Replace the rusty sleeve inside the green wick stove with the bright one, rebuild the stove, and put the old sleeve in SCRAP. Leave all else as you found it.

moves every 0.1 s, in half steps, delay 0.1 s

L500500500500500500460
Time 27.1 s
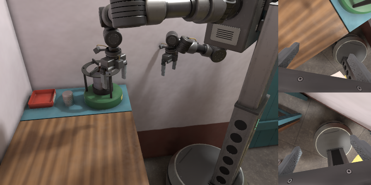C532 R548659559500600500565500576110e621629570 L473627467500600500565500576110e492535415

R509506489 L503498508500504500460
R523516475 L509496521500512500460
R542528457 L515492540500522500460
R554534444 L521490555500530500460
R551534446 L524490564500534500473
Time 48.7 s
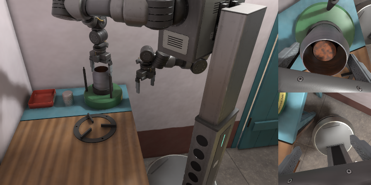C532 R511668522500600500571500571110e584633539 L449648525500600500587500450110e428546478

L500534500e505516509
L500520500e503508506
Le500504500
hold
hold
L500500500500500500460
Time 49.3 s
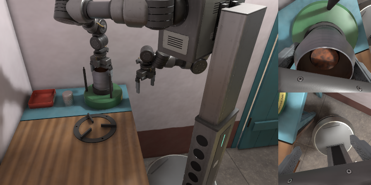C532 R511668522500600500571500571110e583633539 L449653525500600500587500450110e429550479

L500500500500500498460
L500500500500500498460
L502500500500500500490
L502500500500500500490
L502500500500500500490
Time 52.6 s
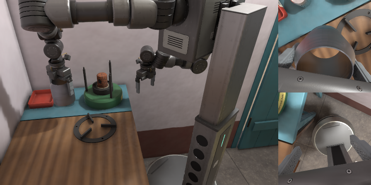C532 R511668522500600500571500571110e584633538 L407645472501600500587500450102e422541424

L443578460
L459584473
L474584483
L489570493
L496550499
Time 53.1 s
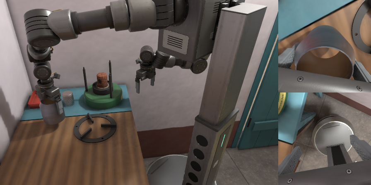C532 R511668522500600500571500571110e584632539 L396666464500600500587500450102e422553426

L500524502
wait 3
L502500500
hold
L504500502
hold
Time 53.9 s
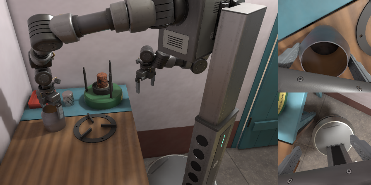C532 R511668522500600500571500571110e584632538 L395671464500600500587500450102e423558429

hold
hold
L502500500500500500510
hold
hold
hold
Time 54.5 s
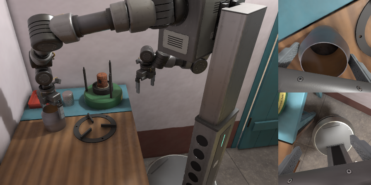C532 R511668522500600500571500571110e584632538 L396671464500600500587500450110e423558429

L500488500
L500466500
L500448500500500500475
L500438500
L511430509504500497500
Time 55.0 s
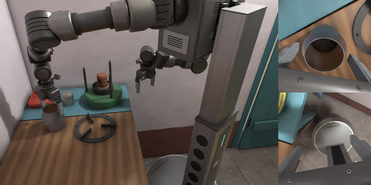C532 R511668522500600500571500571110e584632538 L396664464500600500587500450110e423554426

L527424528511498493500e502456468
L544426548517496490500
L560434564522496489500
L569444573524498487500
L573452578522498489500
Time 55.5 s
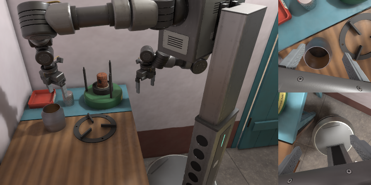C532 R511668522500600500571500571110e584633539 L406646475506599514588501452085e423545418

L575458578520496488500
L576460580520496488500e499492504
L575460578520498488500e497494510
L576458580520498488500e494494517
L577464578520496488500
